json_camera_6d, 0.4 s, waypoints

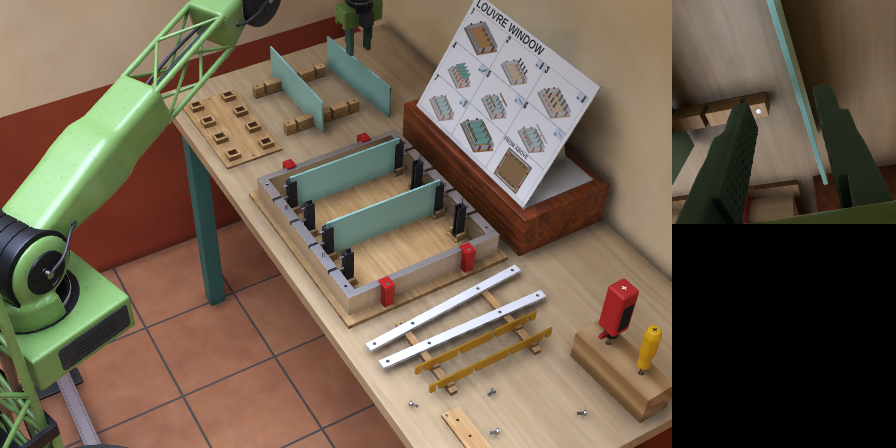R 57 -441 2454, 0 73 68, 85 -36 38, 40. Base. Camera 1493, -1 -73 -69
{"arm": {"position": [0.057, -0.441, 2.454], "rotation": [-0.525, -0.581, 0.622, 0.851, -0.359, 0.383], "gripper": 0.040}, "base": [0.000, 0.000, 0.000]}

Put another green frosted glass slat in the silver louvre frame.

{"arm": {"position": [0.057, -0.432, 2.483], "rotation": [-0.559, -0.568, 0.603, 0.829, -0.390, 0.401], "gripper": 0.040}, "base": [0.000, 0.000, 0.000]}
